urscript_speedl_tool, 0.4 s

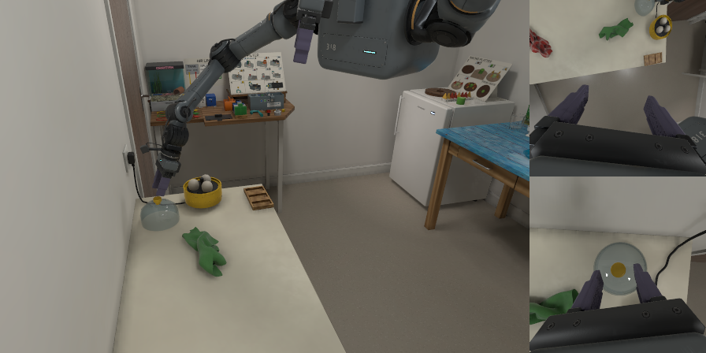R -386 628 1150, -37 91 -20, -47 0 88, 52. L 82 117 873, -15 97 18, 9 -16 98, 94. Base. Camera 760, 0 45 89, 100 1 0

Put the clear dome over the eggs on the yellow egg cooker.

speedl(in_tool([-0.002, -0.001, 0.013, 0.00, 0.00, 0.00]), a=5) # right
rq_move(113) # right
speedl(in_tool([0.000, 0.000, 0.000, 0.00, 0.00, 0.00]), a=5) # left
rq_move(0) # left
set_base([0.000, 0.000, 0.000])
